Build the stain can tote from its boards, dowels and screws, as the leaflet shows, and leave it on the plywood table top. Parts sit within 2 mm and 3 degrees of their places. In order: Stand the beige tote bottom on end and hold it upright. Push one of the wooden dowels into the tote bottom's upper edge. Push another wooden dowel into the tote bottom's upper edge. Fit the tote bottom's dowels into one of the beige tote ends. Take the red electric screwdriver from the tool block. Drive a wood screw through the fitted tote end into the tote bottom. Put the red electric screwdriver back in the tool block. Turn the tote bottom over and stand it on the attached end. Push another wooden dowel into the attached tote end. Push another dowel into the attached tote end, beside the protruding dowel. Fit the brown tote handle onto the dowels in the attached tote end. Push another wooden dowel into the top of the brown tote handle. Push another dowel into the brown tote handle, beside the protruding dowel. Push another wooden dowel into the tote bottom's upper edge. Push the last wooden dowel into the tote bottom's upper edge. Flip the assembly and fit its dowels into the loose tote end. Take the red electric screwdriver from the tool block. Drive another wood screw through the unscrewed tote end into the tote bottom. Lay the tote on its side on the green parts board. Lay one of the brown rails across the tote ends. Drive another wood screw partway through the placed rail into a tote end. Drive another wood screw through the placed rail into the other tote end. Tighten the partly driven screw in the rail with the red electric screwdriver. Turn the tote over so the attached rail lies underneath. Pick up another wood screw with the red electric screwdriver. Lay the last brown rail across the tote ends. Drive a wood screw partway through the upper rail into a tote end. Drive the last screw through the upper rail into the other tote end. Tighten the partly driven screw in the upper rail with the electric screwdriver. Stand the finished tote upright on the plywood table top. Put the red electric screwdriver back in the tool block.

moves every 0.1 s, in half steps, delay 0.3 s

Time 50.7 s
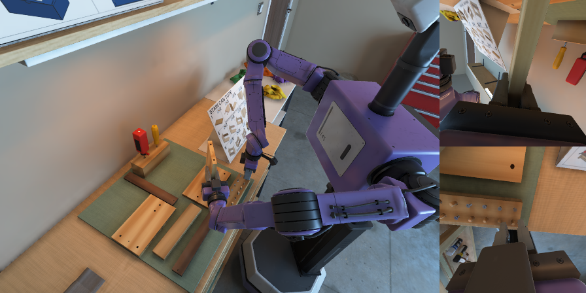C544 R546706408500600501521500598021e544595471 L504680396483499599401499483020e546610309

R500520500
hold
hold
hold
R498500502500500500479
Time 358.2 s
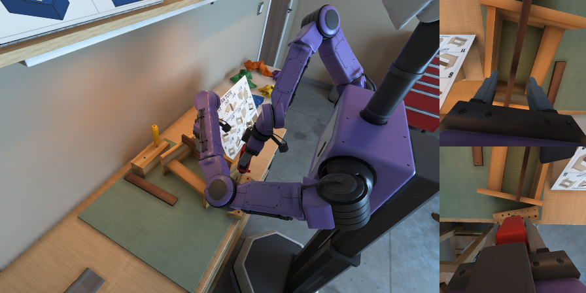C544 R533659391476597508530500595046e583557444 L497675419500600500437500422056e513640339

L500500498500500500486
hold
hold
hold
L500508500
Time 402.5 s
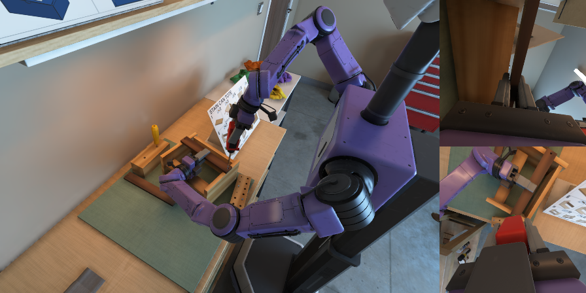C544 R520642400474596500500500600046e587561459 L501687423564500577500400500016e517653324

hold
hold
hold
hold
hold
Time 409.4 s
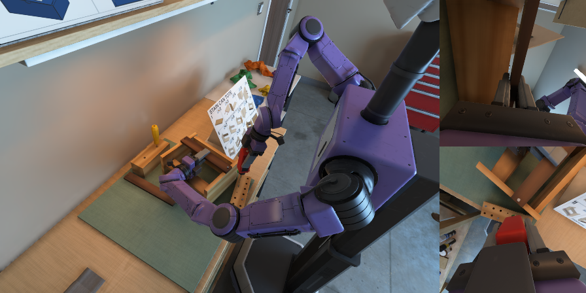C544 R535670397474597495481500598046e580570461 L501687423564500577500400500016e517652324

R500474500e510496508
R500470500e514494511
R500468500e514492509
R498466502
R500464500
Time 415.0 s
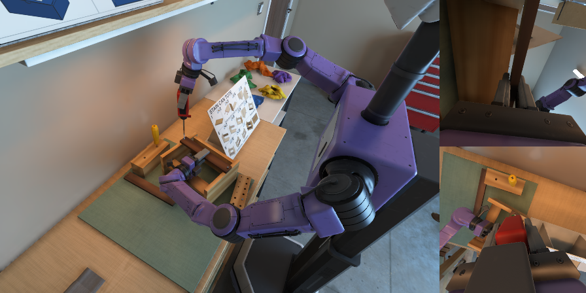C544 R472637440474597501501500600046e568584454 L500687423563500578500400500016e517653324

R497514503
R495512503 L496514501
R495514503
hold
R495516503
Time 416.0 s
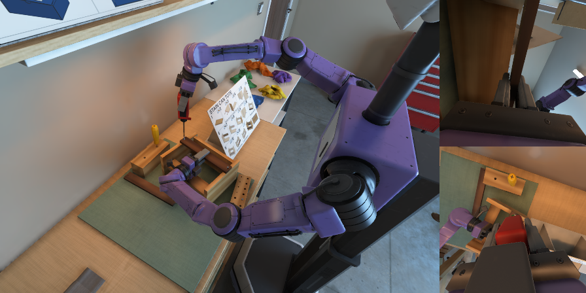C544 R472640440474596501501500600046e568586454 L500687423563500578500400500016e517653324

hold
hold
hold
R493518503 L495514503
R493522503
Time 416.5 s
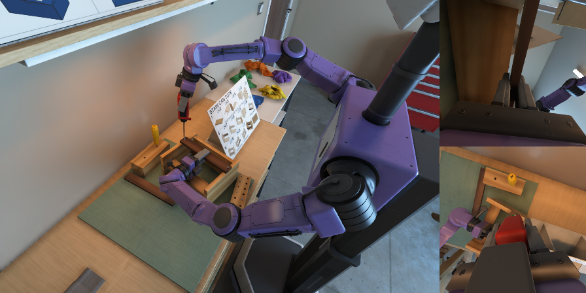C544 R472641440474596501501500600046e568586454 L500687423563500578500400500016e517653324

R493526503e497518505
R493528503e497516505
R493530505
hold
hold
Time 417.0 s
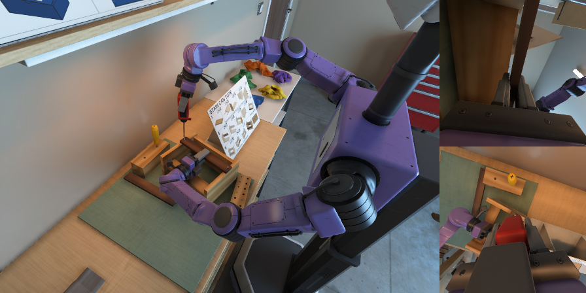C544 R472641440474596501501499600046e568586454 L500687423563500578500400500016e517653325

R491530502
R491530502
hold
R493530503
R493530505
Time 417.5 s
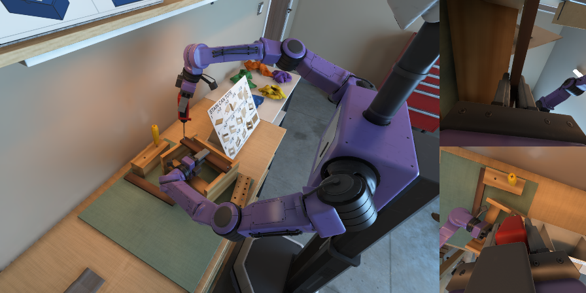C544 R472641440473596501501500600046e568587455 L500687423563500578500400500016e517652325

R493530505
hold
R491530502
R491530502 L493514503
hold
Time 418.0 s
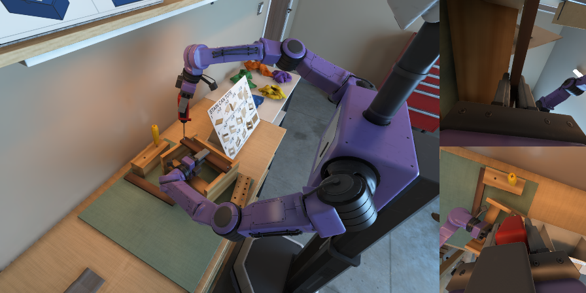C544 R472642440473596501501500600046e568587455 L500687423563500578500400500016e517652325

R493530503
hold
R493530505
R491530504498502498500
hold
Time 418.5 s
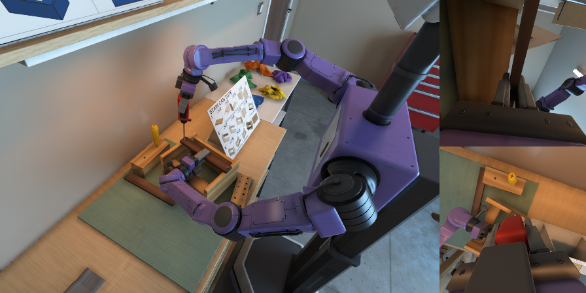C544 R472642440473596501501499600046e568587455 L500687423563500578500400500016e517652325

hold
hold
hold
hold
hold
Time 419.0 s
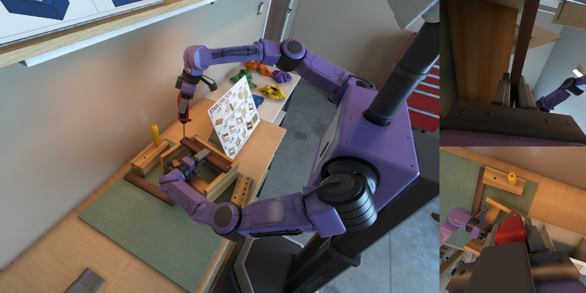C544 R472643440473596501501500600046e568587455 L500687423563500578500400500016e517652325

hold
hold
R493526503
hold
R493528503
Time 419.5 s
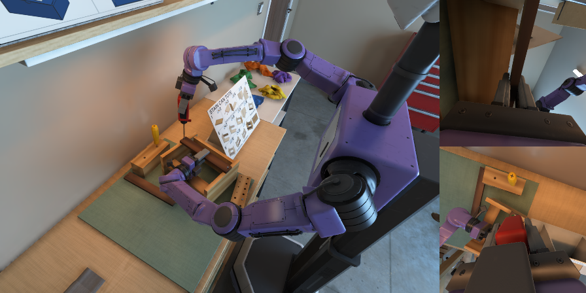C544 R472643440474596501501500600046e568587455 L500687423563500578500400500016e517652325

hold
hold
hold
R491528504
hold
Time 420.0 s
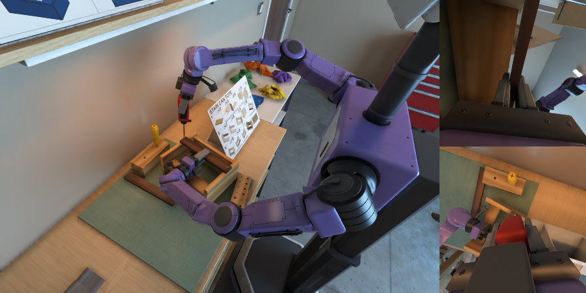C544 R472643440473596501501499600046e568587455 L500687423563500578500400500016e517652325

hold
R493528503
R493530503
hold
hold
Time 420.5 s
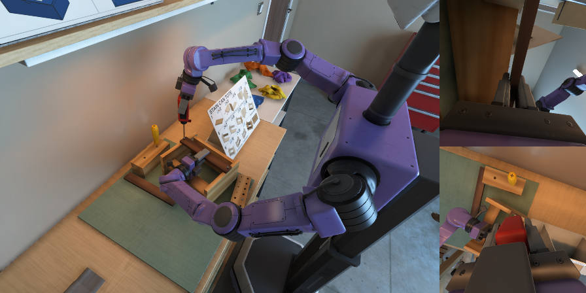C544 R472643440474596500501500600046e568588455 L500687423563500578500400500016e517652325

R491530504
hold
hold
R491530502
hold
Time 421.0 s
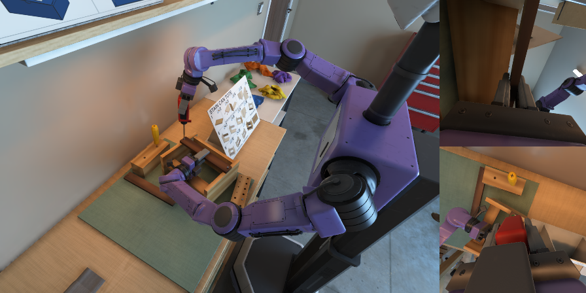C544 R472644440473596501500500600046e568588455 L500687423563500578500400500016e517652325

hold
R493530503
hold
R493530505
R491532504
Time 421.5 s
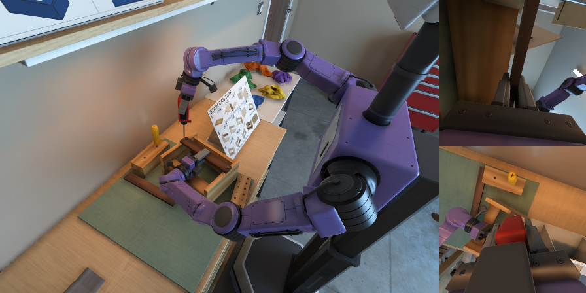C544 R472644440473596501500499600046e568588455 L500687423563500578500400500016e517652325

hold
hold
hold
hold
R491528502
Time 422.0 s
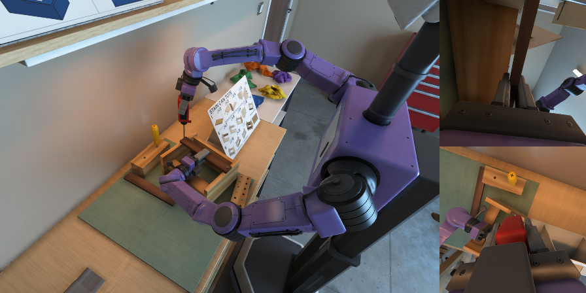C544 R472644440473596500500500600046e568588455 L500687423563500578500400500016e517652325

hold
hold
hold
hold
R493528505
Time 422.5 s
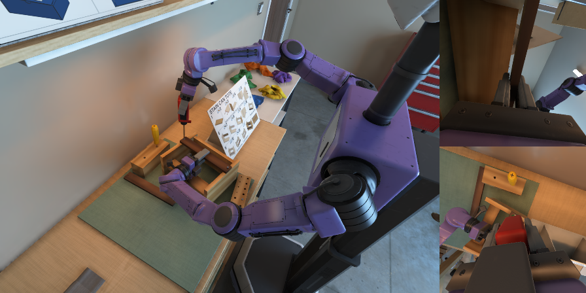C544 R472644440473596501500499600046e568588455 L500687423563500578500400500016e517652325

hold
hold
hold
R491528502
hold
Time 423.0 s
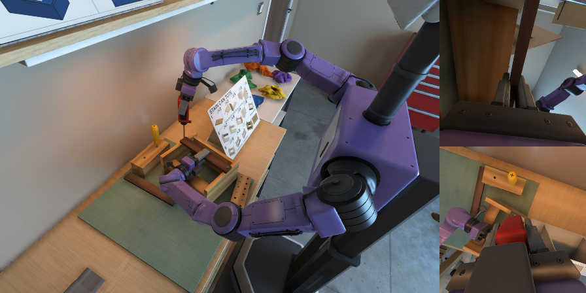C544 R472645440473596500500500600046e568588455 L500687423563500578500400500016e517652325

R491530502
hold
hold
hold
hold
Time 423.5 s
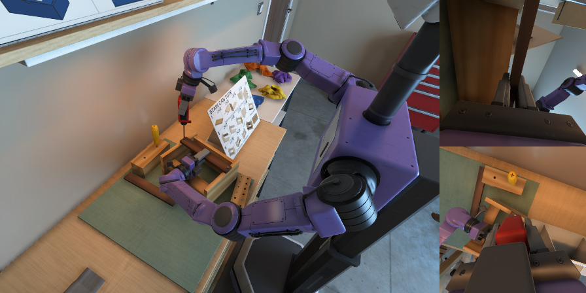C544 R472645440473596501500499600046e568588455 L500687423563500578500400500016e517652325

R493530505
hold
hold
hold
R491530502
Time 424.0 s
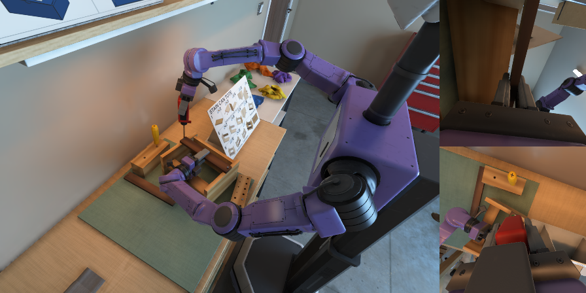C544 R472645440473596501500499600046e568588455 L500687423563500578500400500016e517652325

hold
hold
hold
hold
hold
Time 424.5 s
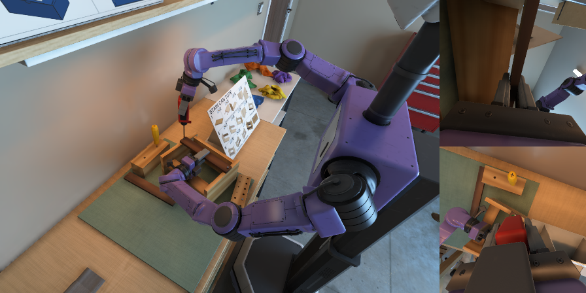C544 R472645440473596501500499600046e568588455 L500687423563500578500400500016e517652325

hold
hold
hold
hold
hold
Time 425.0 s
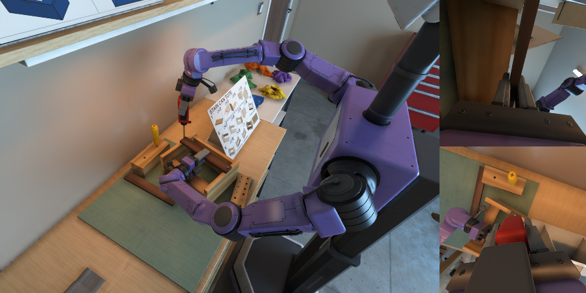C544 R472645440473596501500499600046e568588455 L500687423563500578500400500016e517652325

hold
hold
hold
R491530504
hold
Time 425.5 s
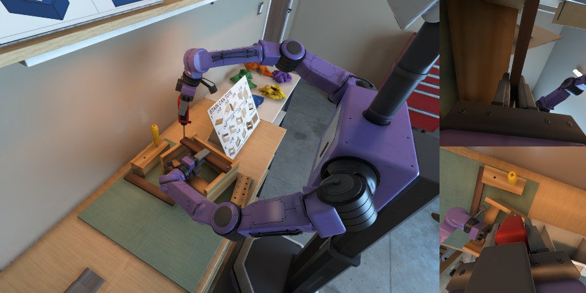C544 R472645440473596501500499600046e568588455 L500687423563500578500400500016e517652325

hold
hold
hold
hold
R493530503
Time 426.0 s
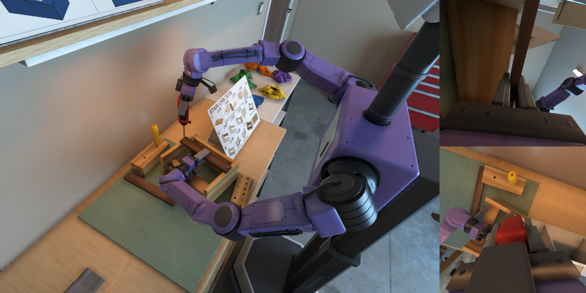C544 R472645440474596500500500600046e567588455 L500687423563500578500400500016e517652325

hold
hold
R491530504
hold
hold
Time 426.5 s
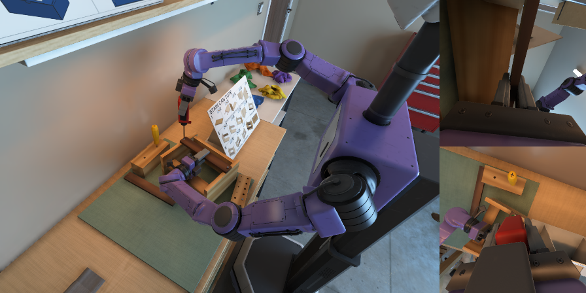C544 R472645440473596501500499600046e568588455 L500687423563500578500400500016e517652325

hold
hold
hold
hold
hold
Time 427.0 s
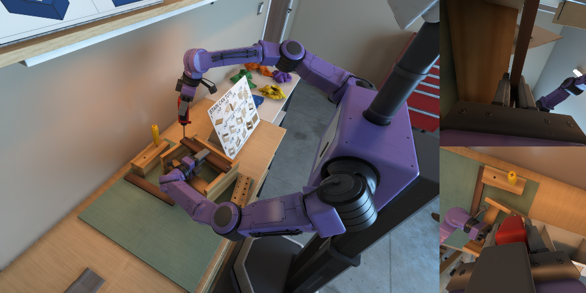C544 R472645440473596500500500600046e568588455 L500687423563500578500400500016e517652325

hold
hold
hold
R491530502
hold
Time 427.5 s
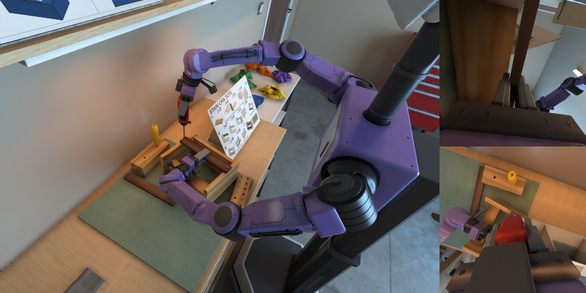C544 R472645440473596500500500600046e568588455 L500687423563500578500400500016e517652325

hold
hold
hold
hold
hold
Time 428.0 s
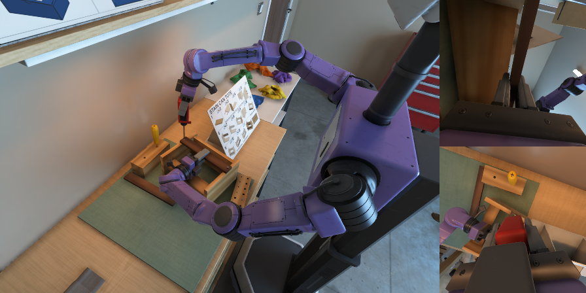C544 R472646440474596501500499600046e567588455 L500687423563500578500400500016e517652325

hold
R493530505
hold
hold
hold
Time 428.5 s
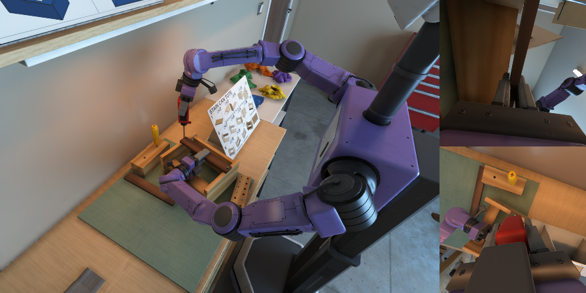C544 R472646440474596501500499600046e567588455 L500687423563500578500400500016e517652325

hold
hold
hold
R493514503 L495514503
R496494501
R498464498 L498512502
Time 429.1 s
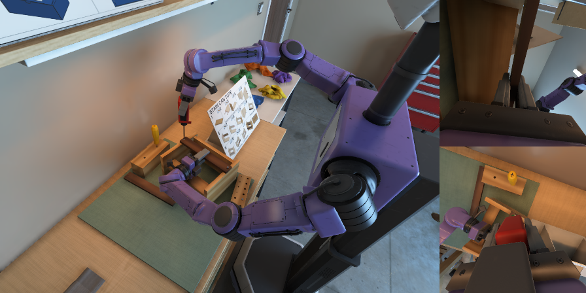C544 R472646440473596500500500600046e568588456 L500687423563500578500400500016e517652325

R508434490
R535420469e529450517
R566426449e547434531 L500510502
R588448427e555432537 L500512500
R597464419498498500500
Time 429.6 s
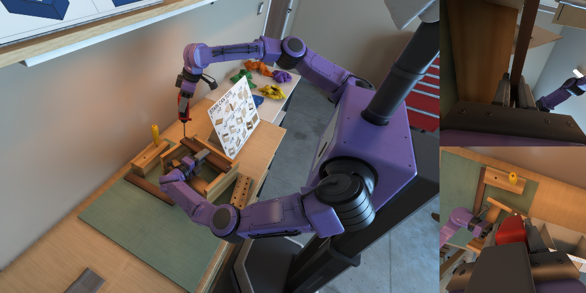C544 R473639439474597501502500600046e569585455 L500687423563500578500400499016e517653324

R603480414
R605486414498498498500
R607494413e546450504
R607500413e539458498
R605510412e534464495
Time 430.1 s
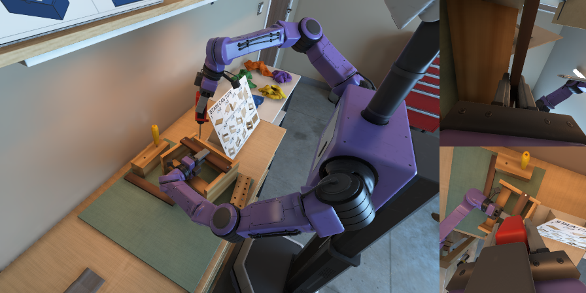C544 R492629423473596500501500600046e580571461 L500687423563499578500400499016e517653324

R600522417e525466489
R580546435500498498500
R554562457
R527552477
R510528490
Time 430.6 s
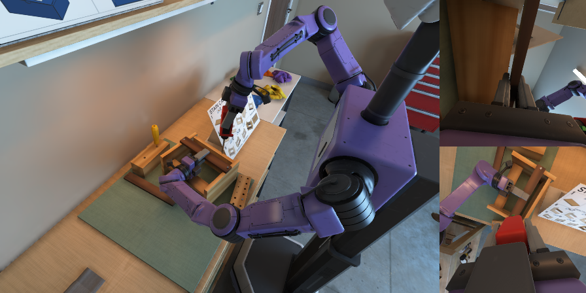C544 R515631404474596500501500600046e588561461 L500687423563499578500400499016e517653324

hold
hold
hold
hold
hold
R497500503
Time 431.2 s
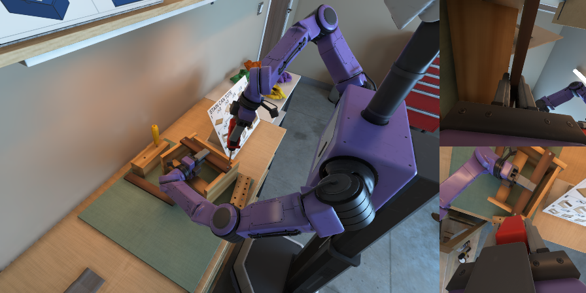C544 R520638399474597500500500600046e588560459 L500687423563500578500400500016e517653324

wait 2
R495512505
R494524507
R494528507
R497522505
R499514504
R500510502
R498510502e495510505 L498512502
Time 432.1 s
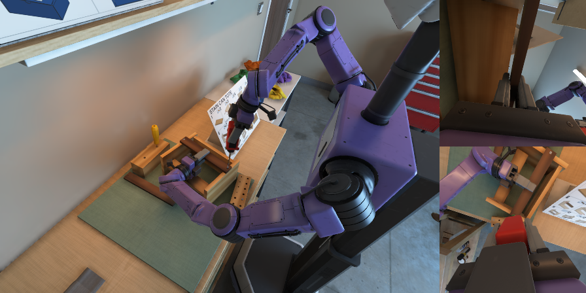C544 R520642400474597500500500600046e587561459 L500687423563500578500400500016e517653324

R497512503500500500500e495510503
R497514503
R497516505
R495518505
R495520505
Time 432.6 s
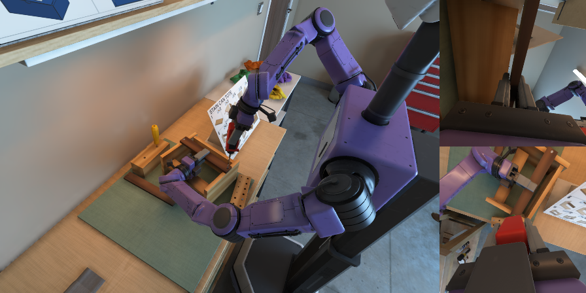C544 R520643400474596500500500600046e586562460 L500687423563500578500400500016e517653324

R495522503
R495522503
hold
hold
hold
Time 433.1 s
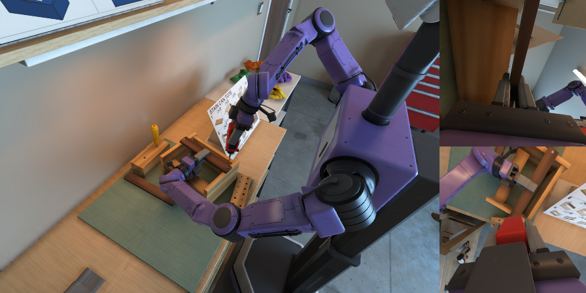C544 R520643400474596499499501600046e586563460 L500687423563500578500400500016e517653324

hold
R495522505 L496514501
R495524505
R495526505
R495530505
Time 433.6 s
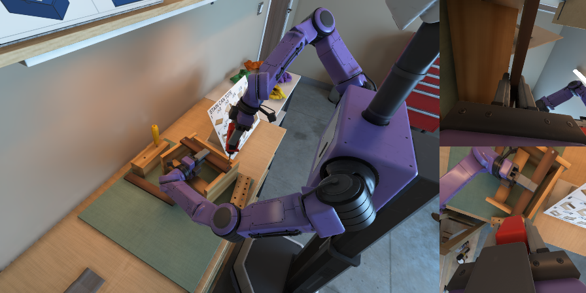C544 R520644400474596499498500600046e586563460 L500687423563500578500400500016e517653324

R493530505
hold
R493530505
hold
hold
